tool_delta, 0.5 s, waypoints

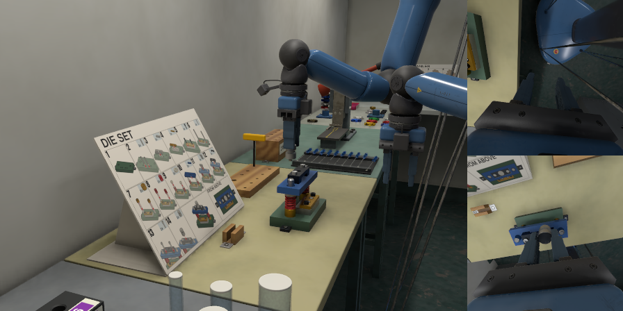R 149 262 1165, 0 100 0, 42 0 91, 27. L 384 318 1032, 0 100 0, 92 0 -40, 44. Base. Camera 450, 0 25 97, 100 0 0

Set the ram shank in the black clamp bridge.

R471476511501500417473 L500500500500500500500 B500500500
